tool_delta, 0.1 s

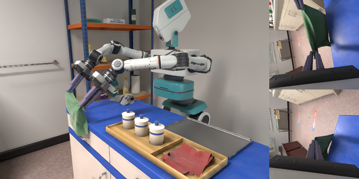R -366 260 1056, -50 69 -53, 55 72 42, 2. L -253 297 898, -67 68 -29, 56 72 42, 11. Base. Camera 404, 0 24 97, 100 1 0

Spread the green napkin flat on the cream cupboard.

R504512508500500500503 L503509508500500500494 B500500500
